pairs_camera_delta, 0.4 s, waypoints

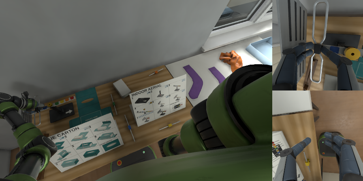R 455 241 870, -5 40 91, 36 86 -36, 36, tips 0 -27 145, 12 26 147, -12 26 146. L -665 124 827, -31 36 88, 90 -20 40, 20, tips 0 18 144, 12 -20 147, -12 -20 146. Base. Camera 1708, 0 -50 -86

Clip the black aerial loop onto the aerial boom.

R: position x=+0 y=+0 z=+0 thumb thumb_x=+0 thumb_y=-1 thumb_z=+0 index index_x=+0 index_y=+0 index_z=+0 middle middle_x=+0 middle_y=+1 middle_z=+0 | L: position x=+4 y=-11 z=-13 rotation rx=-6.7 ry=+10.0 rz=-8.5 grip=+4 thumb thumb_x=+0 thumb_y=+4 thumb_z=+2 index index_x=+0 index_y=+0 index_z=+0 middle middle_x=+0 middle_y=+0 middle_z=+0 | base forward=+0 left=+0 turn_left=+0.0
